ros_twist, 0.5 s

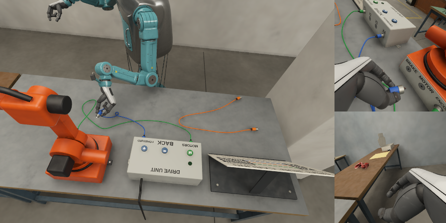R 554 -266 206, 45 68 -58, 84 -55 0, 17, tips 15 25 124, 15 69 126, 7 43 74. L 450 521 102, 74 32 -59, 62 -67 41, 4, tips 16 -34 124, 16 -60 125, 7 -45 63. Base. Camera 406 1131 886, -29 -51 -81, -91 42 6

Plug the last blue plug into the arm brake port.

right_twist: {linear: {x: 0.000, y: 0.000, z: 0.000}, angular: {x: 0.00, y: 0.00, z: 0.00}}
right_gripper: {position: 0.017}
right_thumb: {thumb_x: 0.000, thumb_y: 0.000, thumb_z: 0.000}
right_index: {index_x: 0.000, index_y: 0.000, index_z: 0.000}
right_middle: {middle_x: 0.000, middle_y: 0.000, middle_z: 0.000}
left_twist: {linear: {x: -0.014, y: 0.103, z: -0.054}, angular: {x: -0.11, y: -0.09, z: 0.59}}
left_gripper: {position: 0.000}
left_thumb: {thumb_x: 0.000, thumb_y: -0.010, thumb_z: -0.005}
left_index: {index_x: 0.001, index_y: 0.008, index_z: -0.003}
left_middle: {middle_x: 0.000, middle_y: 0.000, middle_z: 0.000}
cmd_vel: {linear: {x: 0.000, y: 0.000}, angular: {z: 0.000}}
